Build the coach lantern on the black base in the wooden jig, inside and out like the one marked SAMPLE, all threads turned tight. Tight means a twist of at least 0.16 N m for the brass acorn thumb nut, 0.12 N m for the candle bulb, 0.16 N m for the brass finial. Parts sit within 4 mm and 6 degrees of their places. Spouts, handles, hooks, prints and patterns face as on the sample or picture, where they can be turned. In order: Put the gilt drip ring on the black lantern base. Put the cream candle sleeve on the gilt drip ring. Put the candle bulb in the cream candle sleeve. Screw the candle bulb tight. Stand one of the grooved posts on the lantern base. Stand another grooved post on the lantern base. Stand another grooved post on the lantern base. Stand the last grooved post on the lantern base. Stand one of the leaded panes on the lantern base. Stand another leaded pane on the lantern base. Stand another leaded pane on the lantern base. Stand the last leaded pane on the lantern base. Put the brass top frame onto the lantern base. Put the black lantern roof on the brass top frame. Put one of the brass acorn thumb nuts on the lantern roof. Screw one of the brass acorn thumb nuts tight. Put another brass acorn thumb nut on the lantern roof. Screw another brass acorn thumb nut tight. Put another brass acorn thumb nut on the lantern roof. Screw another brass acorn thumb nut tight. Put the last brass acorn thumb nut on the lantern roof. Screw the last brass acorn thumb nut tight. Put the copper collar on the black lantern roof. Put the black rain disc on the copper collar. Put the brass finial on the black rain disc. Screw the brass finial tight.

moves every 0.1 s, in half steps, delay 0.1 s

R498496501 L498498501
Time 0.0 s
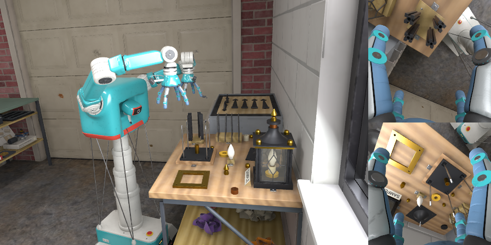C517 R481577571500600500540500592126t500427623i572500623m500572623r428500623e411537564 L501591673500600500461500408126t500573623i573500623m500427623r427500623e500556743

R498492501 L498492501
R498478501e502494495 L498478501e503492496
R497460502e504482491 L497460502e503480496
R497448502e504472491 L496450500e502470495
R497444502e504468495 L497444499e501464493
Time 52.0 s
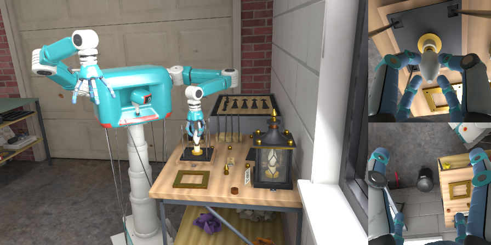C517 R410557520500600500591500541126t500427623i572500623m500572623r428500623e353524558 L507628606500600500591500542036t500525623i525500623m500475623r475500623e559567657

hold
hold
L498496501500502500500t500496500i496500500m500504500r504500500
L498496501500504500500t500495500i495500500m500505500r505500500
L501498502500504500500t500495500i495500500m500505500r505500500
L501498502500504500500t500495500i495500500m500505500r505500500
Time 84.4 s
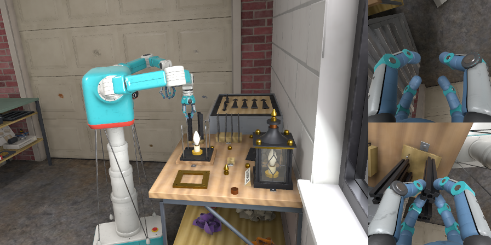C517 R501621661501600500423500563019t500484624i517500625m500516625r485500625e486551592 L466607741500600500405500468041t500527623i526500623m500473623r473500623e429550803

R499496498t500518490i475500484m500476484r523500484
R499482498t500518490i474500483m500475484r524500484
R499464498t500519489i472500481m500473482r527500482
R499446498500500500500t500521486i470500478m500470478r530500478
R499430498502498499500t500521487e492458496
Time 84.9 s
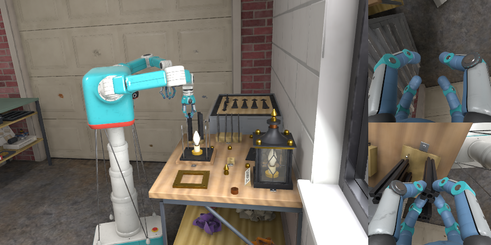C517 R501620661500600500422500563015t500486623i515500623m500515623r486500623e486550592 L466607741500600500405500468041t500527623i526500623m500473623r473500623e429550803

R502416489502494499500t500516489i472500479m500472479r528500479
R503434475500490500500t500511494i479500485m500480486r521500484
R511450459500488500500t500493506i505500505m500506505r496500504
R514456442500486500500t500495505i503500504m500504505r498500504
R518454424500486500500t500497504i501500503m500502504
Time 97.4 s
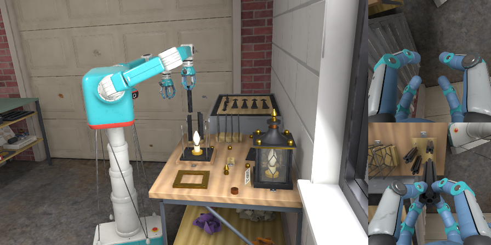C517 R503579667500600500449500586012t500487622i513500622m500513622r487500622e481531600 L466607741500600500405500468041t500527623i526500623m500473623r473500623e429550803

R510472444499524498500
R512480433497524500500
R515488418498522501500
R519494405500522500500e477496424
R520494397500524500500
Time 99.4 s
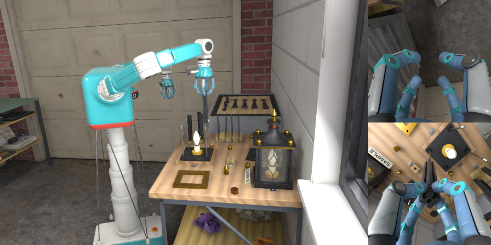C517 R520572588499600499522501598012t500487622i513500622m500513622r487500622e460532551 L466607741500600500405500468041t500527623i526500623m500473623r473500623e429550803

Ri473498481m499474482r527498480
Ri473498481m499474482r527498480
R497500500i473498481m499474482r527498480
R496508501i473498481m499474482r527498480
R496512501i473498481m499474482r527498480
R497512500i473498481m499474482r527498480
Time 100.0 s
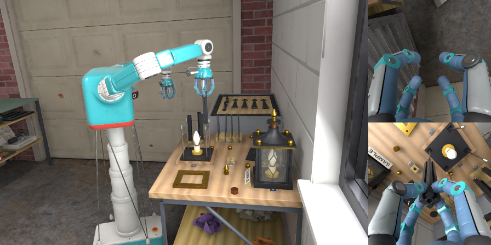C517 R519574588499600499522501598012t500487622i513500622m500513622r487500622e460533551 L466607741500600500405500468041t500527623i526500623m500473623r473500623e429550803

R497510500500502500500i473498481m499474482r527498480
R497508500i473498481m499474482r527498480
R497508500i473498481m499474482r527498480
R497510500i473498481m499474482r527498480
R498508501i473498481m499474482r527498480
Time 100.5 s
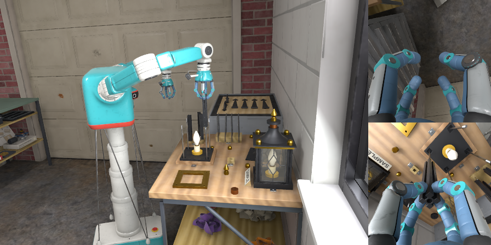C517 R519577588499600499523501597012t500487622i513500622m500513622r487500622e459534550 L466607741500600500405500468041t500527623i526500623m500473623r473500623e429550803

Ri473498481m499474482r527498480
Ri473497481m499474482r527498480
Ri473497481m499474482r527497480
Ri473497481m499474482r527497480
R499502498i473497481m499474482r527497480
R499514498i473497481m499474482r527497480e495498496
R499530498i473497481m499474482r527497480
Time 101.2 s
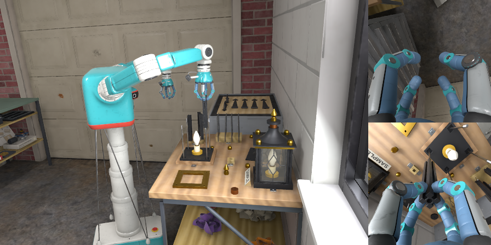C517 R519579588499600499523501597012t500487622i513500622m500513622r487500622e460534550 L466607741500600500405500468041t500527623i526500623m500473623r473500623e429550803

R499544498i473497481m499474482r527497480
R499558498i473497481m499474482r527497480
R497564500i473497481m499474482r527497480
R498566501i473497481m499474482r527497480
R498566501502500499500i473497481m499474482r527497480
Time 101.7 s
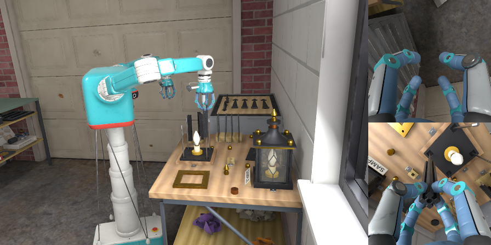C517 R519592588499600499523501597012t500487622i513500622m500513622r487500622e460538549 L466607741500600500405500468041t500527623i526500623m500473623r473500623e429550803

R498566501i473497481m499474482r527497480
R497566500i473497481m499474482r527497480
R500562500i473497481m499474482r527497480
R500552500i473497481m499474482r527497480
R498540501502500499500i473497481m499474482r527497480
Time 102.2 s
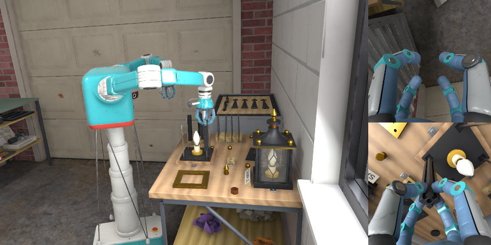C517 R519611588499600499523501597012t500487622i513500622m500513622r487500622e461544548 L466607741500600500405500468041t500527623i526500623m500473623r473500623e429550803

R497530500503500498500i473497481m499474482r527497480
R497522500504500495500i473497481m499474482r527497480
R498514501i473497481m499474482r527497480
R498506501498496501500i473497481m499474482r527497480
R498500501496492508500i473497481m499474482r527497480
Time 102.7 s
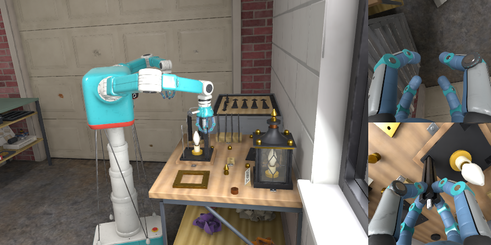C517 R519620588501600501523499597012t500487622i513500622m500513622r487500622e462548547 L466607741500600500405500468041t500527623i526500623m500473623r473500623e429550803

R498500501494498509500i473497481m499474483r527497480
R500500500496510505500i473497481m499474482r527497480
Ri473497481m499474483r527497481
R498500501498494501500i473497481m499474483r527497481
Ri473497481m499474483r527497481
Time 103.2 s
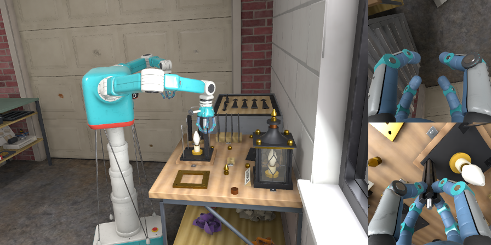C517 R520620588497600498524502597012t500487622i513500622m500513622r487500622e464548549 L466607741500600500405500468041t500527623i526500623m500473623r473500623e429550803

R498500501500506503500i473497481m499474483r527497481
R498496501500508503500i473497481m499474483r527497481
R498494501498494501500i473497481m499475483r527497480e505494506
R498494501498492501500i473497481m499475483r527497480
R498496501498506501500i473497481m499475483r527497480
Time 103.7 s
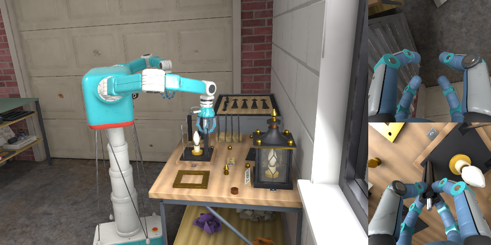C517 R520620588495600497521504598013t500487622i513500622m500513622r487500622e465548550 L466607741500600500405500468041t500527623i526500623m500473623r473500623e429550803

R497498500502510499500i473497481m499475483r527497480
R497500500505502494500i473496481m499475483r527497480
R497502500506496491500i473496481m499475483r527497480
Ri473496481m499475483r527496480
Ri473496481m499475483r527496480
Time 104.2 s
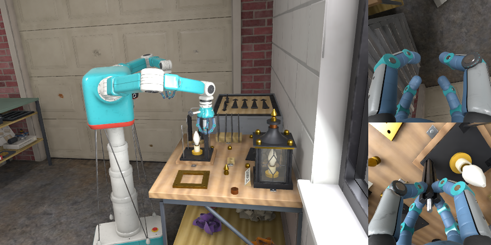C517 R519621588498600499523501597012t500487622i513500622m500513622r487500622e463548549 L466607741500600500405500468041t500527623i526500623m500473623r473500623e429550803

Ri473496481m499475483r527496480
Ri473496481m499475483r527496480
Rt500510495i485498492m499486493r515498492
Rt500499500i499500500m500499500r501500500
Rt500499500i501500500m500501500r499500500
Rt500498500i502500500m500502500r498500500
Rt500497499i503500499m500503499r497500499
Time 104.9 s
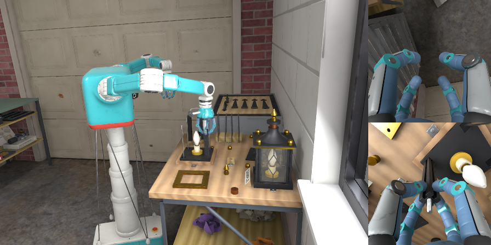C517 R520621588499600500523501597016t500485623i515500623m500515623r485500623e463548548 L466607741500600500405500468041t500527623i526500623m500473623r473500623e429550803

Rt500494500i506500500m500506500r495500500
Rt500494500i507500500m500506500r494500500
Ri505500501m500505501r495500501
Rt500498501
hold
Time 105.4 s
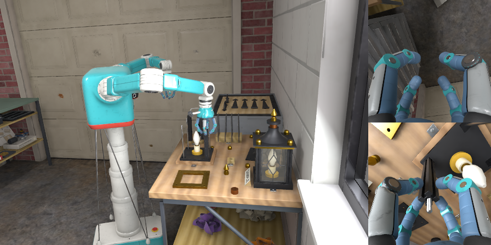C517 R520621588499600500523501597029t500478622i521500623m500521623r479500622e463548548 L466607741500600500405500468041t500527623i526500623m500473623r473500623e429550803

R497490500
R497474500m500501500
R498458501500496500500
R498446504500488500500r499500500
R496442511500480500500
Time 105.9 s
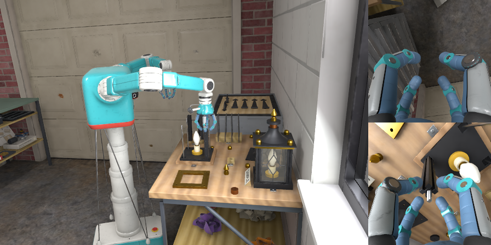C517 R519615588499600500521501598031t500478623i522500623m500522623r478500623e462546548 L466607741500600500405500468041t500527623i526500623m500473623r473500623e429550803

R492444519500470500500
R490454530500464500500
R487466540500462500500
R484482552500462500500
R481494565500462500500
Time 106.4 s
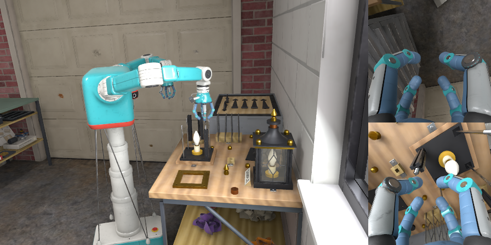C517 R517604595499600499491501600031t500478623i522500623m500523623r477500623e462542550 L466607741500600500405500468041t500527623i526500623m500473623r473500623e429550803

R479504574502462499500
R477508578502462499500e528498534
R478512580500462500500e530496540
R478512580500462500500e533504543
R476512581502462499500e531510541
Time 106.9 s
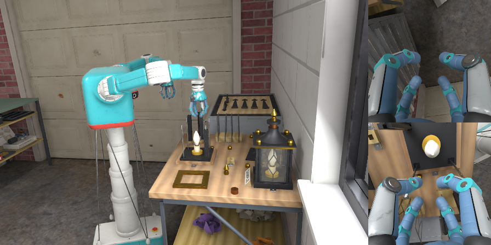C517 R512606616499600499457500590031t500478623i522500623m500523623r477500623e469542558 L466607741500600500405500468041t500527623i526500623m500473623r473500623e429550803

R476510581502462499500e532510546
R476510581500462500500e533508553
R476512581500462500500e531508557
R478512580500462500500
R479512579500462500500
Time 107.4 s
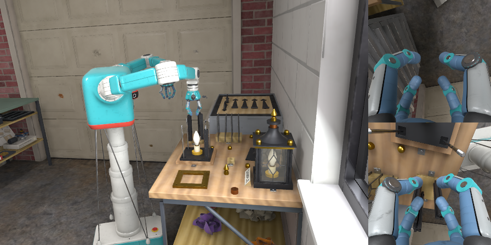C517 R507610638500600499428500569031t500478623i522500623m500523623r477500623e478544571 L466607741500600500405500468041t500527623i526500623m500473623r473500623e429550803

R478510580502462499500
R478510580502462499500
R479508569502466499500
R484506552500472500500
R490504530500482500500
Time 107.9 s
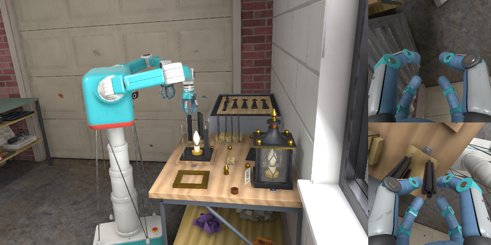C517 R502613658500600500409500541031t500478623i522500623m500523623r477500623e484547588 L466607741500600500405500468041t500527623i526500623m500473623r473500623e429550803

R494500512
R497498502
hold
hold
R499510498
R499524498
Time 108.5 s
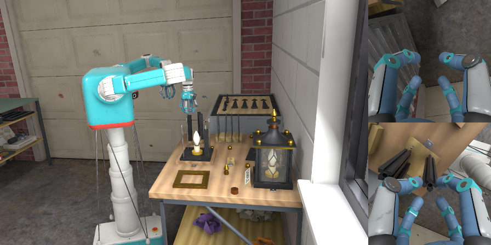C517 R501614661500600500407500536031t500478623i522500623m500523623r477500623e485548592 L466607741500600500405500468041t500527623i526500623m500473623r473500623e429550803

R497532500500502500500
R497532500
R498526501
R499516498500502500500
R499508498
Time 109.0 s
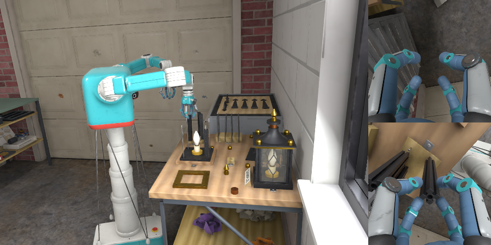C517 R501621661500600500407500537031t500478623i522500623m500523623r477500623e486552592 L466607741500600500405500468041t500527623i526500623m500473623r473500623e429550803

hold
hold
hold
Rt500505500i495500500m500495500r505500500
hold
Rt500505500i495500500m500495500
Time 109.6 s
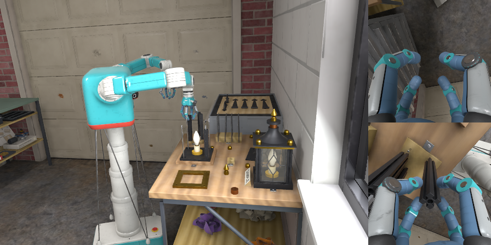C517 R501623661500600500407500538030t500479623i522500623m500522623r478500623e486553592 L466607741500600500405500468041t500527623i526500623m500473623r473500623e429550803

Rt500505500i495500500m500495500r505500500
Rt500505500i495500500m500495500r505500500
Rt500505500i495500500m500495500r505500500
Rt500501500i499500500m500495500r505500500
Rt500502499i497500499m500498499r501500499
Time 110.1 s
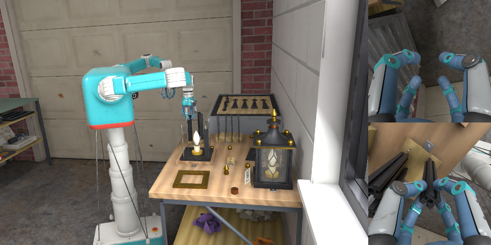C517 R501623661500600500407500538017t500485624i516500624m500516624r485500623e486553592 L466607741500600500405500468041t500527623i526500623m500473623r473500623e429550803

Rt500510494i485500492m500486492r513500493
Rt500519489i474500484m500476484r523500485
Rt500523484i468500476m500469477r530500478
Rt500522486i470500478m500471479r529500479
Rt500516491i478500486m500478487r522500487
Ri479500487m500479488r521500488
R500494500m500479487r521500487
R506494498
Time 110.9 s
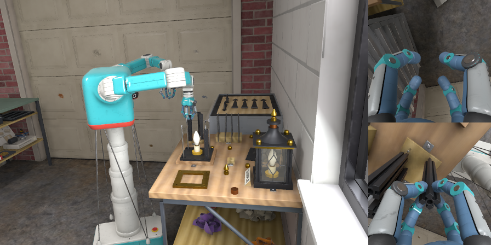C517 R501623661500600500407500538013t500487623i513500623m500513623r487500622e486553592 L466607741500600500405500468041t500527623i526500623m500473623r473500623e429550803

R509492496
R514490495t500518489i475500484m500476484r524500484
R515488493t500520487i473500481m500473481r527500481
R520484493t500521486i470500478m500470478r529500479
R520482493
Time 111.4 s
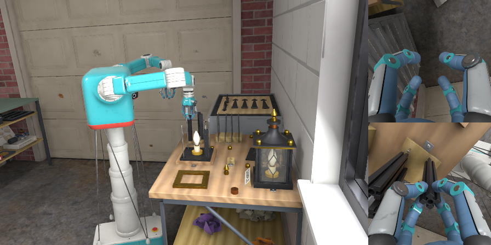C517 R501623661499600500407499537013t500488623i513500623m500514623r487500623e486553592 L466607741500600500405500468041t500527623i526500623m500473623r473500623e429550803

hold
hold
R523486490
R526488491
R529488488
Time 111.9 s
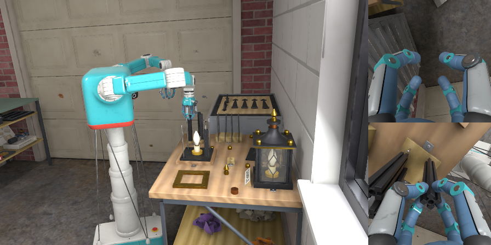C517 R502623660498600500407499537012t500490622i513500623m500516623r486500623e486553592 L465607741500600500405500468041t500527623i526500623m500473623r473500623e429550803

R529492488
hold
hold
hold
R520492493499500496500
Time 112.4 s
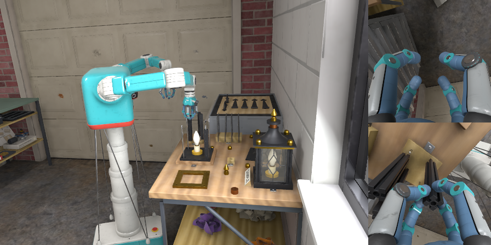C517 R502623660498600500407498537012t500493620i513500623m500519624r486500623e486553592 L465607741500600500405500468041t500527623i526500623m500473623r473500623e429550803

R515492493499496496500
R515492496499490496500
R515492496499484496500
R515492496500478497500
R515492496500476497500
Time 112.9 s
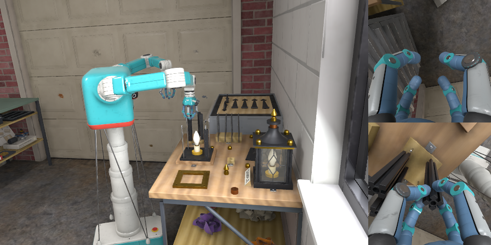C517 R502622660499600500404499528013t500493620i514500623m500519624r487500622e486553592 L465607741500600500405500468041t500527623i526500623m500473623r473500623e429550803

R515492496499476496500
R515492496499474496500t500516489i468500476m500464475r526500480
R515492496500476497500
R515492496500482497500
hold
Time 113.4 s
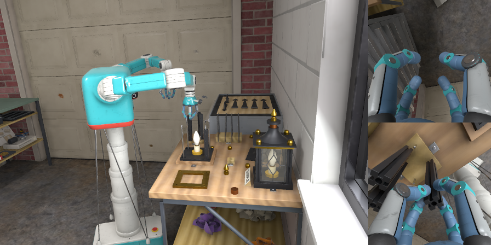C517 R503622661498600500400498509014t500494620i516500624m500522625r488500622e486554592 L465607741500600500405500468041t500527623i526500623m500473623r473500623e429550803

Rt500513491m501460474r525500482
hold
Rt500511492i468501477m501459473r523501484
Rt500509494i475501484m501467482r518501489
R505494496500504497500t500503498i491500496m500488496r507500497
R502496496500512497500t500499500i501500500m500501500r499500500
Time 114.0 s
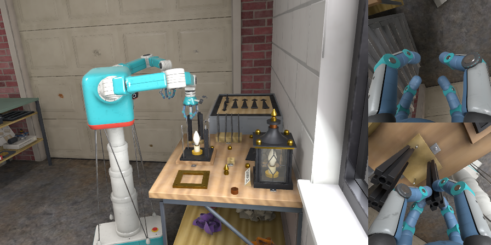C517 R503622661499600500400499507015t500495619i514500623m500524626r489500621e486554593 L466607741500600500405500468041t500527623i526500623m500473623r473500623e429550803

R498496497500520497500t500498500i503500500m500501500r498500500
R493498498499526498500t500496500i505500500m500501499r496500499
R490500500499528498500t500495500i505500500m500502499r496500499
R488500501500528500500t500486503i511500500m500505498r488500501
R490500503500524500500t500485503i510500499m500501498r488500501
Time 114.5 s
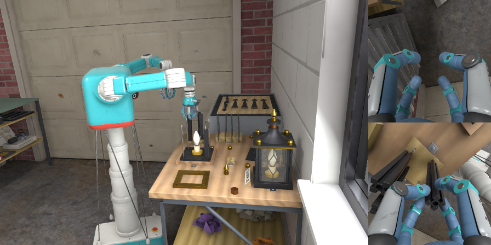C517 R503622661500600500404500528024t500491619i519500623m500528625r485500621e486553592 L466607741500600500405500468041t500527623i526500623m500473623r473500623e429550803

R491500502500518500500t500488503i506500500m500498498r491500502e500492503
Rt500493501i501500500m500496499r496500501
hold
hold
R499498498
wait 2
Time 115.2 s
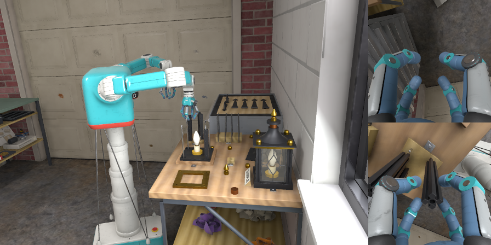C517 R502623661500600500407500538037t500475623i525500623m500526623r475500623e486552593 L466607741500600500405500468041t500527623i526500623m500473623r473500623e429550803

Rt500504500i495500500m500494499r504500500
hold
Ri495500500m500495500r504500500
Rt500504500i495500500m500496500r504500500
Ri495500500m500496500r504500500
Rt500504500i495500500m500495500r504500500
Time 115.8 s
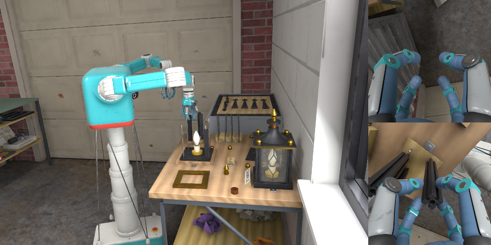C517 R502623661500600500407500538027t500480623i520500623m500520623r479500623e486552593 L466607741500600500405500468041t500527623i526500623m500473623r473500623e429550803

Rt500504500i495500500m500495500r505500500
Rt500504501i499500500m500501500r505500500
Rt500504500m500501499r505500500
Rt500504500r505500500
Rt500505500r505500500
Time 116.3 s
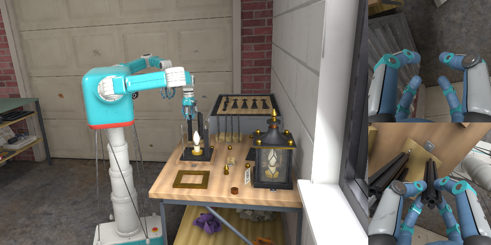C517 R502623661500600500407500538019t500486623i517500624m500519623r485500623e486552593 L466607741500600500405500468041t500527623i526500623m500473623r473500623e429550803

Rr500500499
Rt500509494i483500491m500485493r516500491
Rt500517488i471500482m500473484r527500481
Rt500519486i469500479m500471481r530500478
Rt500519486i470500479m500471481r531500476
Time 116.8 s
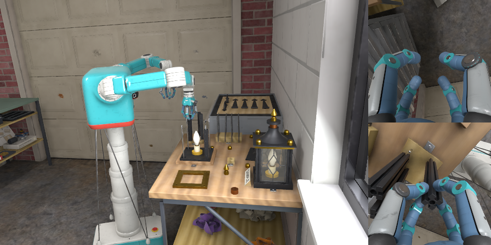C517 R502623661500600500407500538014t500490622i515500622m500517622r487500623e486552593 L466607741500600500405500468041t500527623i526500623m500473623r473500623e429550803

R497494502t500521485i468500476m500469478r535500472
R494490505t500523482i466500472m500466474r537500468
R489490506i465500471m500465473r538500466
R483490508t500524481
R478490511502500499500m500466473
R477490510500500497500i467500473m499470477r536500468
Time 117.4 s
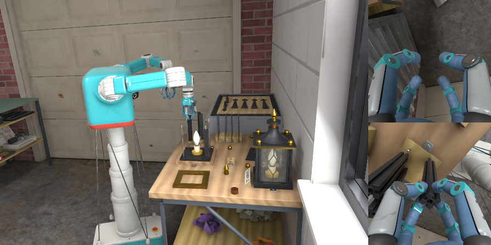C517 R501623661501600499407501538012t500488622i513500622m500513621r488500623e486552593 L466607741500600500405500468041t500527623i526500623m500473623r473500623e429550803

R474490512
R471490515499498498500i465500470m500469474
R468490514
R468490514500498500500
R468490514
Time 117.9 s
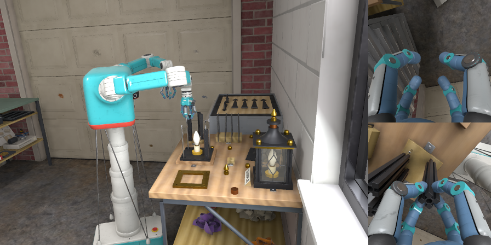C517 R500623661504600498408505538011t500487623i513500622m500512621r488500623e486551593 L467607741500600500405500468041t500527623i526500623m500473623r473500623e429550804

hold
hold
R477490510503498508500
R486490505506498511500
R494490502
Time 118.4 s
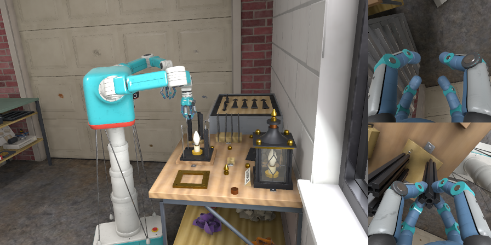C517 R501623661503600499408503538012t500487623i513500622m500513621r488500623e486551593 L467607741500600500405500468041t500527623i526500623m500473623r473500623e429550804

R502490499
R504488499501494502500
R506488498500490500500
R507488500500486500500
R507488500500482500500
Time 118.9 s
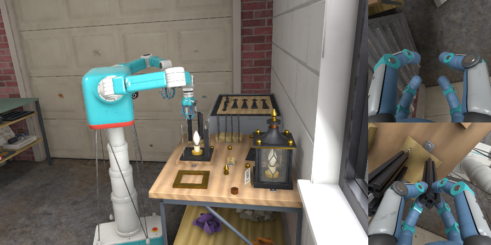C517 R501623661500600500406500533012t500488622i513500622m500513621r488500623e486552592 L466607741500600500405500468041t500527623i526500623m500473623r473500623e429550803

R507488500502480499500
R506488501500478497500
R506490501500480497500m500467472
R506490501499484498500
R504488499502488499500
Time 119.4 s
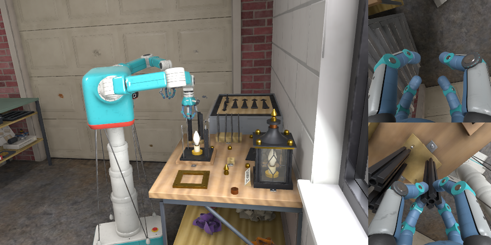C517 R501623661500600500402500519013t500488622i515500623m500515621r489500622e486553593 L466607741500600500405500468041t500527623i526500623m500473623r473500623e429550803

R504490499502492499500
hold
Rt500525481i463501468r535501469
Rt500520487i469501478m501472481r528501479
Rt500507496i488500494m500489495r511500494
Rt500499500i501500500m500501500r499500500
Rt500498500i501500500m500501500r498500500
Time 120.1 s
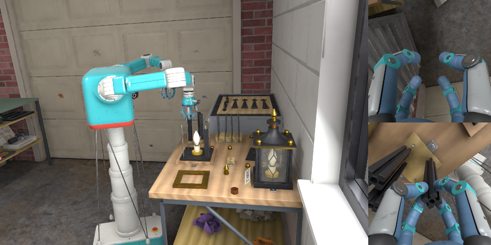C517 R502623661500600500401500516015t500488622i516500623m500516622r488500623e486553593 L466607741500600500405500468041t500527623i526500623m500473623r473500623e429550803

Rt500497500i502500500m500502500r497500500
R502494499t500496500i502500499m500502499r496500500
Rt500492500i505500499m500506499r491500500
Rt500493501i505500499m500507499
Rm500507500
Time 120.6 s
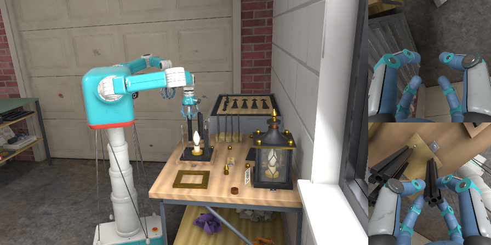C517 R502622661500600500401500515028t500481622i522500623m500522622r482500623e486552593 L466607741500600500405500468041t500527623i526500623m500473623r473500623e429550803

Rt500497500i501500500m500501500
R497496500m500498501r498500500
R497484500t500499500
R497472500
R500462500500504500500
